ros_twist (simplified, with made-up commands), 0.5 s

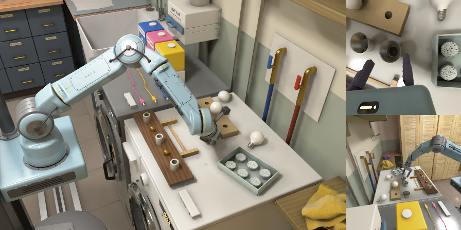R 657 -226 66, 56 30 -77, 47 -88 0, 69. Base. Camera 134 -1005 883, 32 72 -61, 91 -41 0

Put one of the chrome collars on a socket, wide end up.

twist: {linear: {x: 0.037, y: 0.029, z: -0.052}, angular: {x: 0.00, y: 0.00, z: 0.00}}
gripper: {position: 0.069}
cmd_vel: {linear: {x: 0.000, y: 0.000}, angular: {z: 0.000}}
